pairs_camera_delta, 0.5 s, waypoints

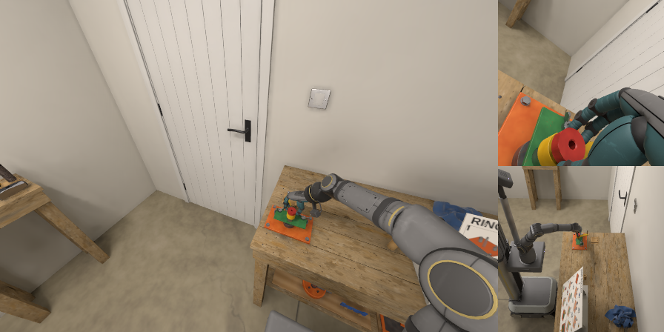R 173 175 661, 0 80 60, -72 -41 56, 29, tips 11 18 104, 22 60 106, 4 58 105. Base. Camera 642, 0 -80 -60

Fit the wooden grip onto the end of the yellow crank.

position x=+83 y=-2 z=-30 rotation rx=+0.1 ry=+15.7 rz=+11.6 grip=+12 thumb thumb_x=+2 thumb_y=-5 thumb_z=+0 index index_x=-1 index_y=+6 index_z=+0 middle middle_x=+1 middle_y=+7 middle_z=+0 | base forward=+0 left=+0 turn_left=+0.0
